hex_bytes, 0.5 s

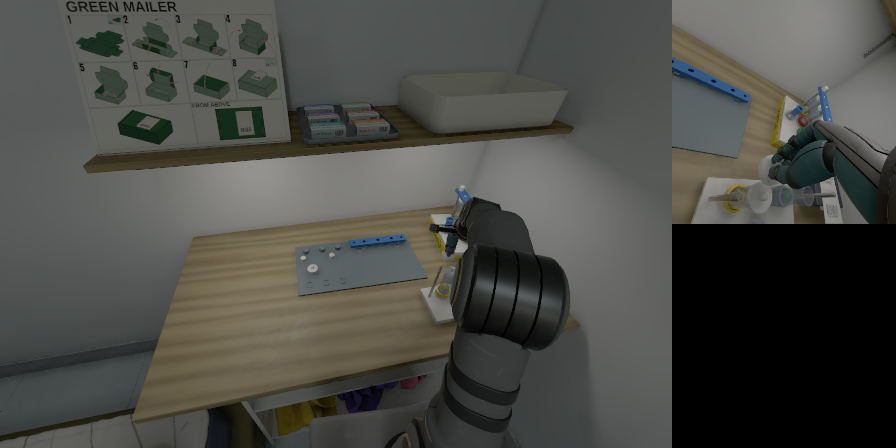R 318 523 508, -3 100 -8, 38 9 92, 2, tips 13 32 105, 18 47 106, 3 46 105. Base. Camera 710, 0 64 77, 100 0 0

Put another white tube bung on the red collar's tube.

5DB8808EE805824907FFF800800800800800800800800800800800800
